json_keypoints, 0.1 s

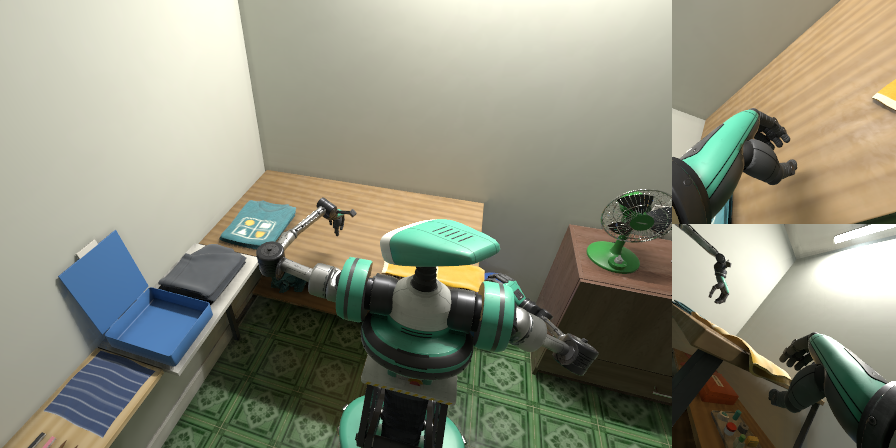R 500 -264 2, 52 73 -45, 26 37 89, 46, tips 15 16 124, 21 77 126, 4 77 125, -12 78 122, -28 80 109. L 531 398 149, 0 0 -100, -100 -1 0, 28, tips 15 -25 124, 21 -68 125, 4 -68 125, -12 -69 122, -28 -71 109. Base. Camera -763 -4 1238, 75 24 -61, 28 -96 -3
{"right": {"points": [437.7, -350.9, 56.2, 491.5, -276.0, -27.5, 508.4, -251.4, 31.6], "thumb": [15.1, 16.2, 124.4], "index": [20.7, 77.5, 125.8], "middle": [4.1, 77.2, 125.1], "ring": [-12.2, 78.0, 121.9], "little": [-27.9, 79.6, 109.0]}, "left": {"points": [531.4, 397.9, 268.9, 506.7, 397.7, 149.0, 555.0, 398.0, 148.9], "thumb": [15.1, -24.8, 124.3], "index": [21.0, -68.2, 125.1], "middle": [4.0, -68.1, 125.1], "ring": [-12.4, -69.0, 121.8], "little": [-28.0, -70.6, 109.3]}, "base": [0.0, 0.0, 0.000]}

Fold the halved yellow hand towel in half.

{"right": {"points": [441.0, -346.9, 56.8, 494.9, -272.1, -26.8, 511.8, -247.5, 32.2], "thumb": [15.1, 16.1, 124.4], "middle": [4.1, 77.2, 125.4]}, "left": {"points": [531.7, 397.9, 268.9, 507.0, 397.6, 149.0, 555.3, 398.0, 148.8], "thumb": [15.1, -24.9, 124.3], "index": [21.0, -68.2, 125.0], "ring": [-12.3, -68.5, 121.8]}, "base": [-0.1, 0.0, 0.000]}
